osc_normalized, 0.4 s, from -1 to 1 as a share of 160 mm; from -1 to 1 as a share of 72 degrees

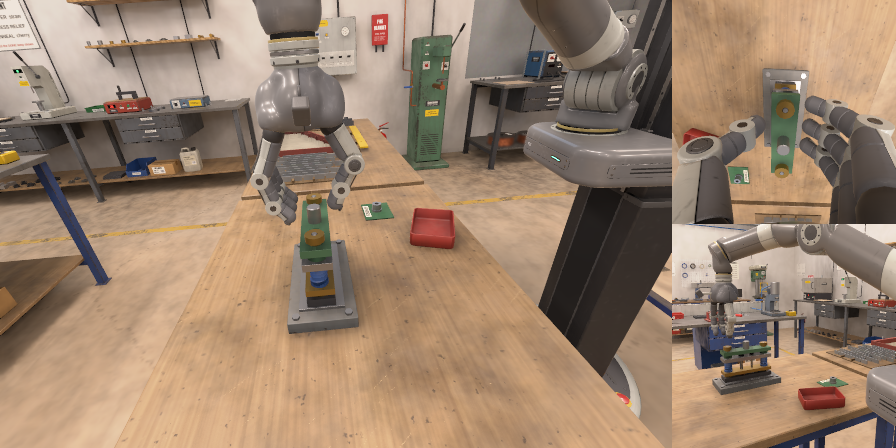R 672 390 1076, 0 0 -100, 99 14 0, 45, tips 0 -35 176, 30 33 178, 0 33 178, -30 33 178. Camera 591 803 1261, 10 -87 -48, -99 -8 -7

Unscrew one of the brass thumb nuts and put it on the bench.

[0.000, 0.013, -0.013, -0.001, 0.000, -0.005, 0.41, 0.000, 0.000, 0.000, 0.000, 0.000, 0.000, 0.000, 0.000, 0.000, 0.000, 0.000, 0.000]
